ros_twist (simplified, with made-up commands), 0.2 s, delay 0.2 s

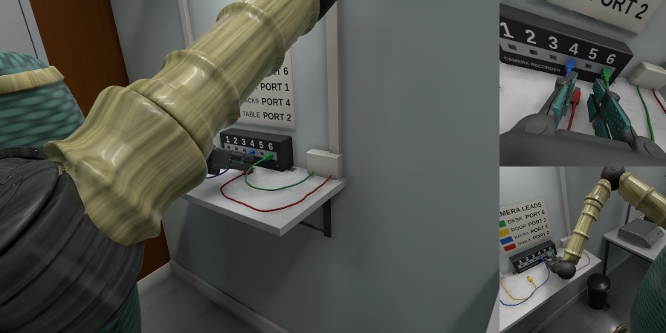R 661 192 51, 91 -2 -42, -2 -100 -1, 30. Camera 41 -528 400, 62 69 -36, 71 -69 -11

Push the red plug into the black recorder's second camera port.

twist: {linear: {x: 0.008, y: 0.008, z: -0.028}, angular: {x: 0.00, y: -0.01, z: 0.00}}
gripper: {position: 0.030}
